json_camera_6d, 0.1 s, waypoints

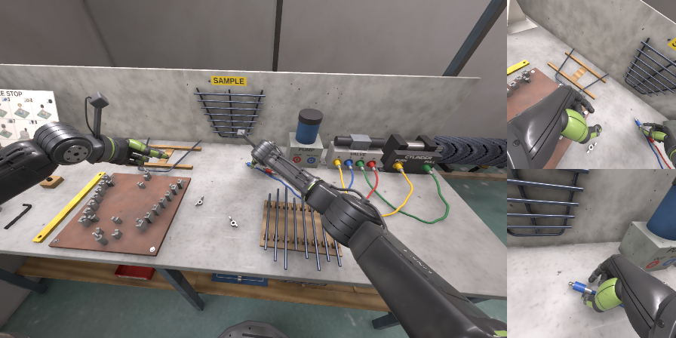R 7 -23 788, -39 48 79, 58 -54 61, 13, tips 15 27 125, 15 67 126, 7 43 74, -10 40 66, -22 39 60. L -277 -44 560, 73 23 65, 60 25 -76, 14, tips 15 -26 125, 15 -67 125, 7 -43 74, -10 -40 66, -21 -39 60. Base. Camera 553, 0 -73 -69
{"right": {"position": [0.007, -0.023, 0.788], "rotation": [-0.718, -0.692, 0.067, 0.578, -0.540, 0.612], "gripper": 0.013, "thumb": [0.015, 0.027, 0.125], "index": [0.015, 0.067, 0.126], "middle": [0.007, 0.043, 0.074], "ring": [-0.010, 0.040, 0.066], "little": [-0.022, 0.039, 0.060]}, "left": {"position": [-0.277, -0.044, 0.560], "rotation": [0.332, -0.942, -0.042, 0.601, 0.245, -0.761], "gripper": 0.014, "thumb": [0.015, -0.026, 0.125], "index": [0.015, -0.067, 0.125], "middle": [0.007, -0.043, 0.074], "ring": [-0.010, -0.040, 0.066], "little": [-0.021, -0.039, 0.060]}, "base": [0.000, 0.000, 0.000]}

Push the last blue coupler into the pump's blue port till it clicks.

{"right": {"position": [0.008, -0.012, 0.798], "rotation": [-0.723, -0.687, 0.074, 0.577, -0.542, 0.611], "gripper": 0.000, "thumb": [0.015, 0.037, 0.125], "index": [0.016, 0.057, 0.126], "middle": [0.007, 0.043, 0.074], "ring": [-0.010, 0.040, 0.066], "little": [-0.021, 0.039, 0.059]}, "left": {"position": [-0.277, -0.044, 0.560], "rotation": [0.326, -0.945, -0.036, 0.611, 0.240, -0.754], "gripper": 0.014, "thumb": [0.015, -0.026, 0.125], "index": [0.016, -0.068, 0.126], "middle": [0.007, -0.043, 0.074], "ring": [-0.010, -0.040, 0.066], "little": [-0.022, -0.039, 0.058]}, "base": [0.000, 0.000, 0.000]}
